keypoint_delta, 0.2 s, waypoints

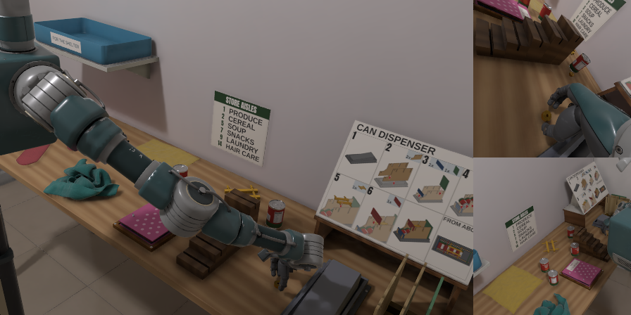R 200 833 854, -1 100 0, -15 0 99, 38, tips 15 20 124, 24 74 125, 6 74 125, -10 40 66, -21 39 60. Base. Camera 861, 5 47 88, 100 -10 0

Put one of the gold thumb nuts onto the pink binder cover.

R499500501501499495499499504t500500500i500500500m500500500r500500499l500500499 B500500500
